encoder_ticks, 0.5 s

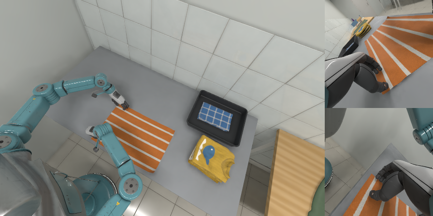R joints 94 -7 -89 82 95 -58 -30, 384 190 804, 1 -1 -100, -40 91 -1, 40, tips 15 19 124, 22 74 125, 4 75 125. L joints 84 52 -68 77 103 -66 -49, 606 281 805, -1 1 -100, -40 92 1, 40, tips 15 -20 124, 21 -74 125, 4 -74 125. Torso joints 167. Base. Camera 465 -226 1692, 35 33 -88, 77 -63 7
3113,1968,1035,2979,3130,1385,1707,40,15,19,124,22,74,125,4,75,125,3005,2641,1274,2928,3221,1293,1492,40,15,-20,124,21,-74,125,4,-74,125,167,0,0,2048

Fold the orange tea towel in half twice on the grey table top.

3102,1968,1028,2978,3123,1392,1704,40,15,19,124,21,74,125,4,75,125,2997,2638,1272,2925,3213,1303,1487,40,15,-20,125,21,-74,125,4,-74,125,167,0,0,2048
